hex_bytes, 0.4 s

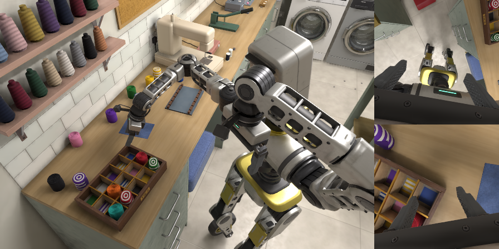R -257 877 786, -39 91 -11, -17 5 98, 73. L 133 511 411, 0 100 0, -48 0 88, 110. Base. Camera 993, 1 71 70, 100 -1 0

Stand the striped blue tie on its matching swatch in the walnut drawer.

74FCAB76A779797942552800800800800800800000800800800
